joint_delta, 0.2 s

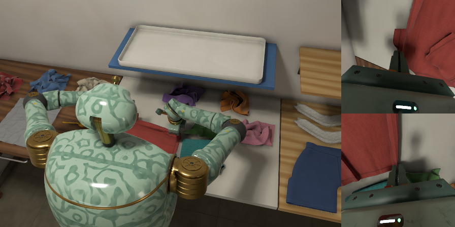R joints 79 25 -93 94 -145 92 -44, 501 -91 40, 17 0 -98, 98 0 17, 5. L joints 82 45 -93 109 75 -80 -2, 530 182 90, 42 -8 -91, -90 9 -42, 3. Torso joints 319. Base. Camera -398 -333 1217, 64 19 -74, 24 -97 -4

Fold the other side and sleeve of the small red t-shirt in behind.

R501511489548463506540502 L494533488595450464551497 B500500500
